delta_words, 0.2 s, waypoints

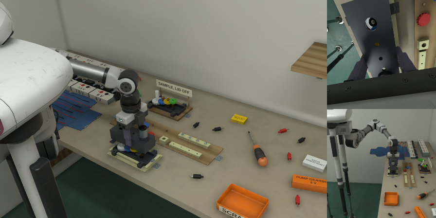R -150 799 1051, 0 100 -1, 60 1 80, 59. Camera 892, -3 55 84, 100 6 0

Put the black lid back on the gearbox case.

R down 17 tipaway 0 close 10
